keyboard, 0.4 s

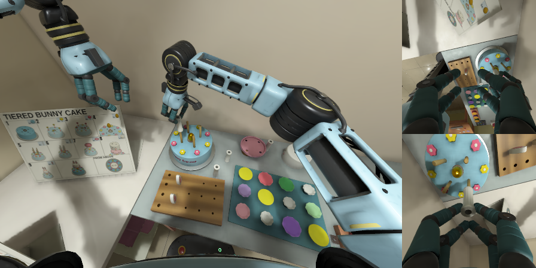R -102 341 387, -23 96 13, -49 0 -87, 14, tips 19 -16 130, 19 14 130, -19 5 131, -19 -6 131. L -236 217 308, 16 98 -8, 45 0 90, 29, tips 19 23 131, 19 -22 131, -19 -22 131, -19 23 131. Base. Camera 579, 0 75 66, 100 0 0

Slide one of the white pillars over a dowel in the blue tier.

R> f6 j1 x13
